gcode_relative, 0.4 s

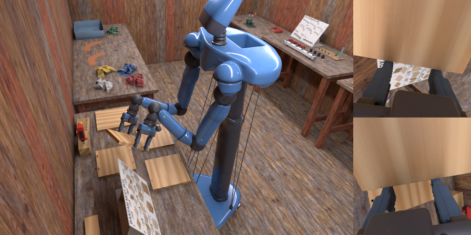R 564 -129 223, 50 37 -78, 84 2 54, 54. L 503 121 310, 49 41 -77, -84 -2 -54, 54. Base. Camera 660 1188 1300, -26 -76 -60, -95 31 2

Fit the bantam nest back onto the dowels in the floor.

M100 (base) 51.7 -75.8 0.0
